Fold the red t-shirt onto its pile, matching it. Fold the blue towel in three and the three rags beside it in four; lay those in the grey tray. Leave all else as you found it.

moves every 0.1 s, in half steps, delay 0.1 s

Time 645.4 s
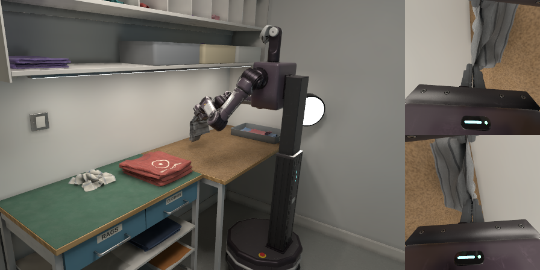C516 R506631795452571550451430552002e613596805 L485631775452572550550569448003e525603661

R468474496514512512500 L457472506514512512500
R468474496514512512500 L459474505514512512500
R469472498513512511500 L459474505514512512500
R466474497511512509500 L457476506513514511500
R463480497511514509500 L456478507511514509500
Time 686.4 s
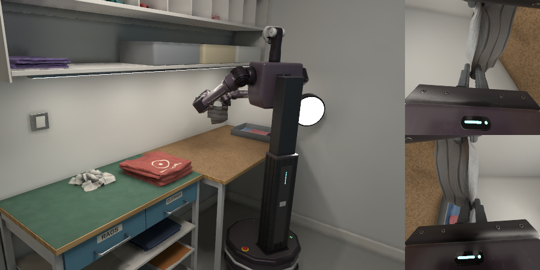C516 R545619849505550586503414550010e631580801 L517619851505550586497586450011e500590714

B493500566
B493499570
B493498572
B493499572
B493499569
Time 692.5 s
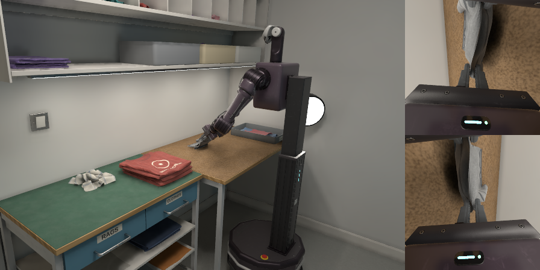C516 R519666791442570542444428541010e606573813 L502666768442570542556571459011e533607658

R531534478494500492500 L531534478494500492500
R532532477494500492500 L531530478494500492500
R532528477495500494500 L534528475495500494500
R535522477498500497500 L536524474498500497500
R537520473499500498500 L537520473499500498500
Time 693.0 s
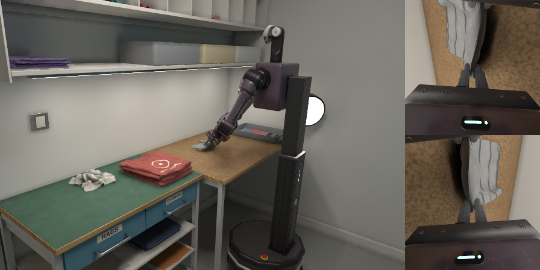C516 R527675785447576539439435545010e608578812 L510675761447576539561565455011e537609654

R539514472499500498500e499504496 L537514473499500498500
R539510472 L537510473
R534506475 L534508475
R529506479 L529504479
R521502485 L523502484
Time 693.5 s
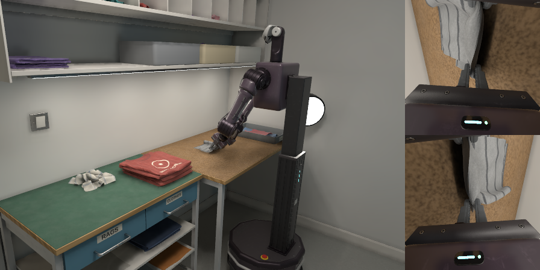C516 R537678777448576538438435545010e609579811 L520678754448576538562564455011e538608651

R515500489 L515502489
L508500494
R503500498
hold
hold
hold
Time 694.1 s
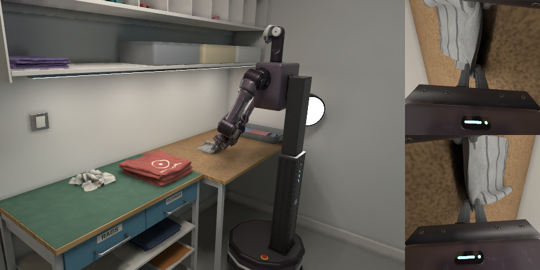C516 R539679776448576538438436545010e609580811 L522679753448577538562564455011e538608649

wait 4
R503496498500500500510 L503496498500500500510
R505492496500500500516 L505492496500500500515
R506490495 L506490495
R508488494500500500522 L508488494500500500521
R511484492499500498500 L511484492499500498500
R513482491498500497504 L515480489498500497508
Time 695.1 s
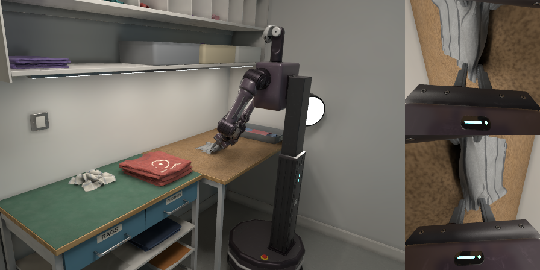C516 R540677775448577538438436545032e610579812 L523677752448577538562564455027e537608649

R513476488495500494500 L515476489495500494500
R513470488493500490504 L513470491493500490505
R508464494492500489500 L509462496492500489500
R504462499491500487500 L506462498491500487500
R501476502 L502476499
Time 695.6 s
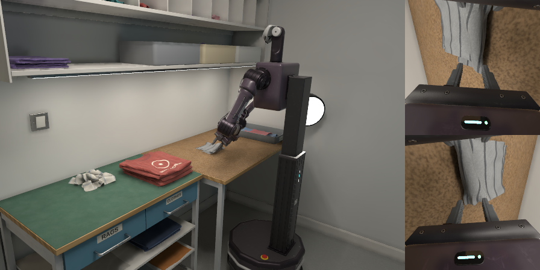C516 R543670772454582534434443549040e619583813 L526669750454582534566557451040e538607645

L500492497498500497500
hold
R500498497
hold
hold
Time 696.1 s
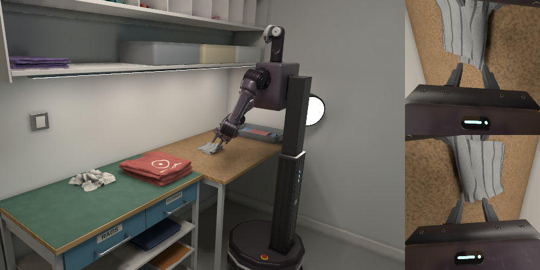C516 R543667773457585532432447550040e623586813 L526667749458585532568553450040e540608644

R494498505499500498500 L495496506
R485496513498500497500 L485494513498500497500
R475492520496500495500 L477492519496500495500
R469490525495500494503 L470492527495500494503
R464488529494500492500e479504491 L462490530494500492500
